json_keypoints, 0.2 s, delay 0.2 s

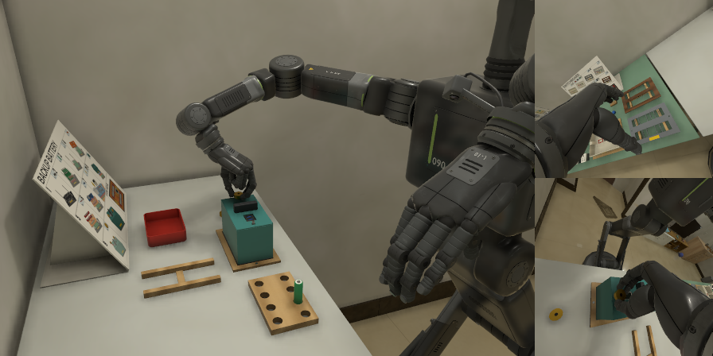R 399 -372 124, 1 1 -100, -81 59 0, 16, tips 15 29 124, 24 61 125, 6 59 125, -10 43 56, -22 42 51. L 418 282 339, 0 0 -100, -100 0 0, 96, tips 15 12 123, 21 -106 124, 4 -106 125, -13 -107 122, -28 -104 102. Base. Camera 751 561 627, -38 -82 -42, -91 42 0
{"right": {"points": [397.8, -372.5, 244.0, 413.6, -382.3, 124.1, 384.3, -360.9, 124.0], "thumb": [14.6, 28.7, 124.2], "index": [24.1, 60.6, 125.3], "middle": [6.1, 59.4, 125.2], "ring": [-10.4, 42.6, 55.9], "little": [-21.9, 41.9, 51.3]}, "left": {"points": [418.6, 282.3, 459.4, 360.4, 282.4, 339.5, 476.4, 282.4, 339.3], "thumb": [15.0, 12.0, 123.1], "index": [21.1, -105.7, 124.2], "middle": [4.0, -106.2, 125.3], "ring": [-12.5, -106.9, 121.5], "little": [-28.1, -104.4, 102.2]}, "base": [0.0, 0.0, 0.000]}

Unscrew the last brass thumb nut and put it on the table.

{"right": {"points": [399.1, -374.3, 244.4, 412.4, -389.0, 124.3, 384.7, -358.3, 124.6], "thumb": [15.0, 25.7, 124.5], "index": [24.3, 63.8, 125.7], "middle": [6.1, 62.6, 125.7], "ring": [-10.7, 42.8, 55.4], "little": [-21.5, 41.8, 51.4]}, "left": {"points": [418.5, 281.9, 459.5, 360.4, 282.2, 339.6, 476.4, 282.2, 339.4]}, "base": [0.0, 0.1, 0.000]}
